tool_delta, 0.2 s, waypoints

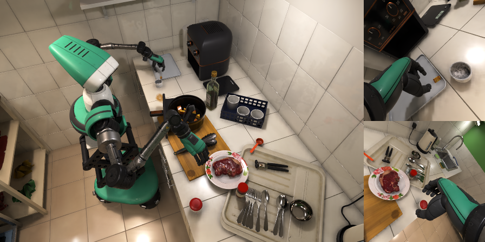R 36 860 514, -1 100 0, 81 0 -58, 54, tips 15 12 124, 21 81 126, 4 81 126, -12 82 122, -27 84 109. L -203 1056 1356, -1 100 0, -99 -1 -14, 16, tips 15 -25 124, 16 -69 126, 6 -44 74, -10 -40 66, -21 -39 60. Base. Camera 1123, -3 77 63, 100 4 0

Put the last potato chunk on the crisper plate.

R500500500t500500500i500500500r500500500l500500500 L508499514500500498501t500500500i500500500m500500500r500500500l500500500 B500500500
